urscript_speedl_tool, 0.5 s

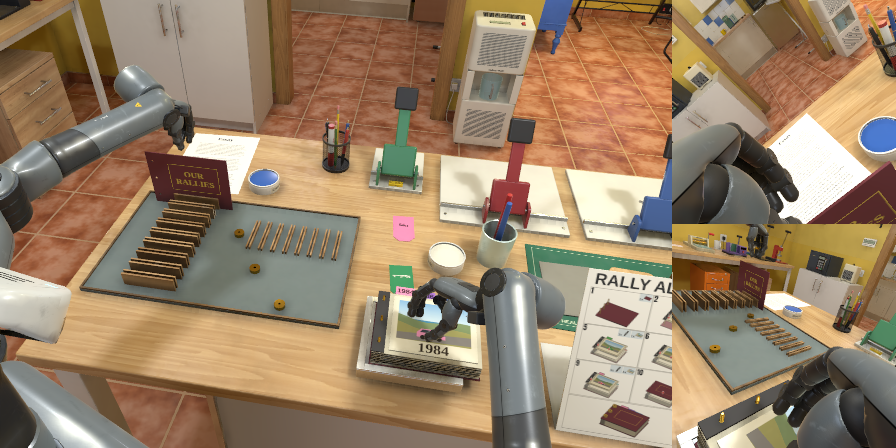R 180 741 587, -42 91 -4, -36 -12 92, 36, tips 17 21 124, 26 73 125, 6 73 125, -13 40 67. L -348 660 1054, -1 100 5, -17 5 -98, 13, tips 16 -32 123, 25 -62 125, 6 -62 125, -13 -40 66. Base. Camera 870, 2 65 76, 100 -3 0

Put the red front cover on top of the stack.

speedl(in_tool([-0.017, -0.020, -0.020, -0.17, 0.19, 0.65]), a=5) # right
rq_move(160) # right
set_thumb([0.000, 0.000, 0.000]) # right
set_index([0.000, 0.000, 0.000]) # right
set_middle([0.000, 0.000, 0.000]) # right
set_ring([0.000, 0.000, 0.000]) # right
speedl(in_tool([0.000, 0.000, 0.000, 0.00, 0.00, 0.00]), a=5) # left
rq_move(221) # left
set_thumb([0.000, 0.000, 0.000]) # left
set_index([0.000, 0.000, 0.000]) # left
set_middle([0.000, 0.000, 0.000]) # left
set_ring([0.000, 0.000, 0.000]) # left
set_base([0.000, 0.000, 0.000])
